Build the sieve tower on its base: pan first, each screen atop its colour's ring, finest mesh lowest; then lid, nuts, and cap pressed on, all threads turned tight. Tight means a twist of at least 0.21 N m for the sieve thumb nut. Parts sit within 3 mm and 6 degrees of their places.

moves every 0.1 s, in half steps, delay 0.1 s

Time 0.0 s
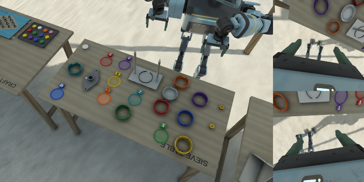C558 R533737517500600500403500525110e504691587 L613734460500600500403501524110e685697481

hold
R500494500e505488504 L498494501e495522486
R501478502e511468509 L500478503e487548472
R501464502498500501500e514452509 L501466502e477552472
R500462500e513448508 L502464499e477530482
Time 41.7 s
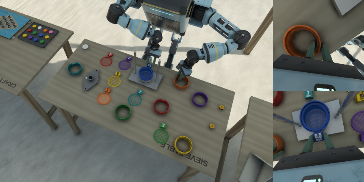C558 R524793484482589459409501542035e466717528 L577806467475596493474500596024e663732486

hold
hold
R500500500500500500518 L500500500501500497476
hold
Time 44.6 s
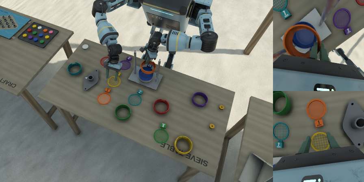C558 R456795452484589456406500533053e439723545 L516783482475597493473500596009e605719469

R475512454 L493502490
R486508474 L499500498
hold
hold
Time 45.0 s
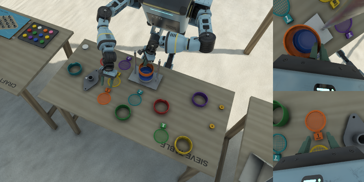C558 R449798441484588456406500533053e446730539 L513783479474596493473500596009e603720469

R502500499
hold
hold
hold
R506516499499500498500 L500510500499498498500
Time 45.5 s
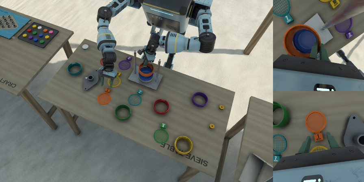C558 R449798441484588456406500533053e446730539 L513783479474596493473500596009e603720469

R511532499 L500520500498496496500
R506540499 L500520500
R500536500 L500516500
R500532500 L500512500
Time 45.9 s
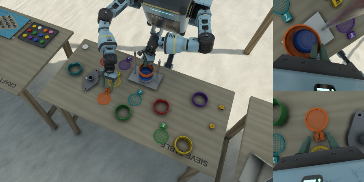C558 R450803441485588455406501533053e447733538 L513786479476597492472501596009e602721469

R500522500e506506495 L500508500
R501514502502498499500 L500506500
R500506500 L500508500
R500504500500500500500 L500508500
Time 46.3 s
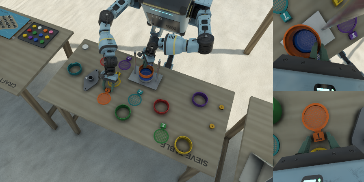C558 R450809441485588456406501533053e448735537 L513789479476597492472501596009e601723469

hold
L500502500
hold
hold
R500500500500500500460 L498500501500500500515
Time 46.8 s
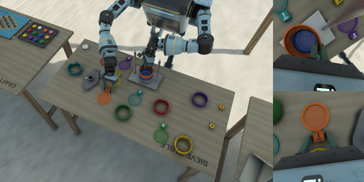C558 R451809441485588456406501533053e448736537 L513790479476597492472501596009e601723469

R500500500500500500460
R500500500500500500460 L500500500
R500500500500500500464
hold
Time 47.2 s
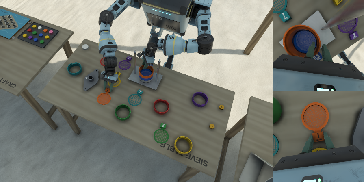C558 R451809441485588456406501533035e448736537 L513790479476597492472501596024e601723469

hold
L500498500
L500482500
R500498500 L501464502
R500484500 L508450503e508466503
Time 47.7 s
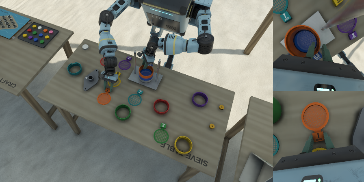C558 R451809441485588456406501533035e448736537 L513787479476597492472501596024e601723469

R503466501 L520444504
R512444508 L547448507
R526428514 L576456507
R540418524e484440514 L597470495
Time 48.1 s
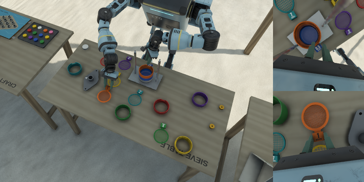C558 R452800442485588456406501533035e446731538 L521776480476597492472501596024e607716469

R549416530e486436517 L604486478
R550416536e485438520 L600502458502502499500
R547418540502502499500e490444520 L590514443501506497500
R545422541e492448521 L584524435502508495500
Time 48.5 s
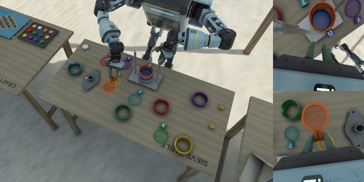C558 R463782449485588456406501533035e443718542 L543774474476597492473501596024e630716471

R551422538500502500500e499446518 L581524427503510492500
R562430535500504500500e510452508 L579528424502514490500
R574432523e524456495 L577526423500516491500
R586448511502502499500e541466479 L575530424501518488500
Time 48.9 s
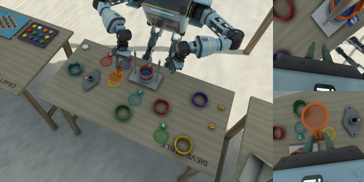C558 R475765457484588456406501535035e443707546 L560779458480598496482500598024e645721476

R594460499502504499500e553470471 L576528421501518488500
R599476494e563476464 L576528421499518489500
R602486497500504500500 L579528422499518489500
R599502509 L578526425499518489500
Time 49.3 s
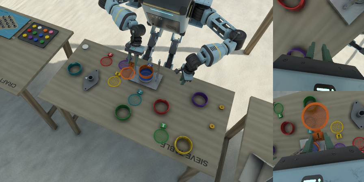C558 R496758457483589457407500537035e454700540 L577786440488599499495500600024e651724478

R596518522500502500500 L577526423499518489500
R584536538500502500500 L575528424499516489500e491506495
R571548553499502498500 L575528424498516490500e489504494
R553556563500502500500e518502492 L568526429498514492500e482508490
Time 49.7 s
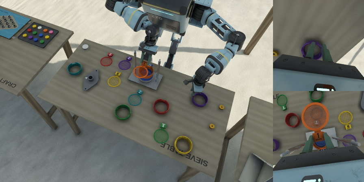C558 R515763464482589457408500539035e465699534 L594791423495600501508499600024e650727478

R539560570500504500500e515502493 L559526437498510492500
R528556566 L543520449497506495500
R517550560 L529514467497504497500
R510538546 L512508483
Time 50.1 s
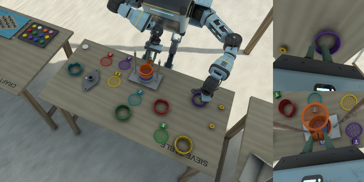C558 R523775478481588457409500541035e468700532 L605797411500600501515499599024e646729475

R506526532
R503512516 L499498498500500500500
hold
R500500500 L498500501
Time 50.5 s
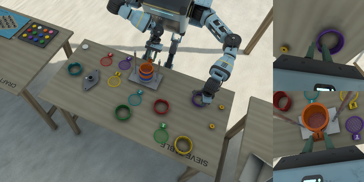C558 R524780484481589458409500541035e468702532 L606797409500600500516500599024e645729475

hold
R500502500502500499500
R499510498505502497500 L499504498
R499518498509502496500 L496508495
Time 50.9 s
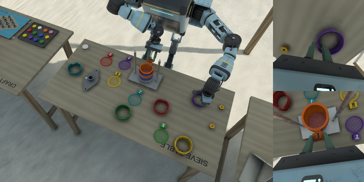C558 R524780484482589459409500541035e468702532 L606797410500600500516500599024e645729475

R499518498507500497500 L494508496
R500516500 L492510497
R499512498 L495522498
R498510496 L500532500
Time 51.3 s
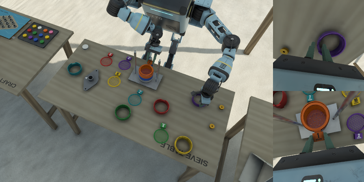C558 R524784484483591463409500542035e467705531 L605799409500600500515500599024e644730474

R499510498496500502500 L500530500
R500510500495500503500e510496498 L500522500
R501510502495500503500 L500514500
R502508504495500503500
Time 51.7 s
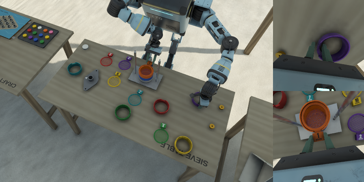C558 R524786484482590460409500542035e468706530 L605805409500600500515500599024e643733474

L500504500
hold
hold
hold
R500500500500500500518 L500500500498500501476
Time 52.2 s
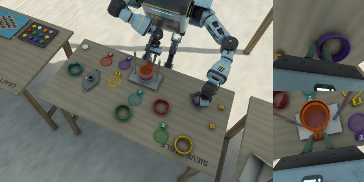C558 R524787484481589458409500542035e469706530 L605806409500600500515500599024e643734474

hold
L500498500500500500500
hold
L500500500
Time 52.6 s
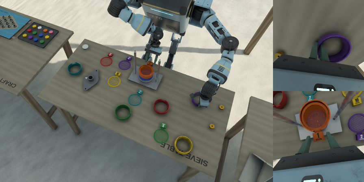C558 R524787484481589458409500542053e469706530 L605806409500600500515501599009e643734474

hold
R500492500
R500476500
R492462506502502499500 L500490500
R479458516 L498474501500498500500
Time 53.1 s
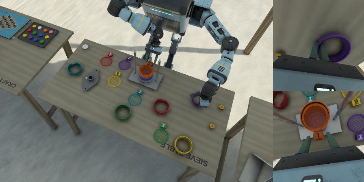C558 R524785484481589458409500542053e468704530 L605806409500600500516500599009e643734474

R459468530505502497500 L487454506500490500500
R439488546507502497500e439482539 L471436513500480500500
R427512556509504496500e430494543 L452428520500470500500
R422536560513504494500e425514543 L434432528502462499500e485462496
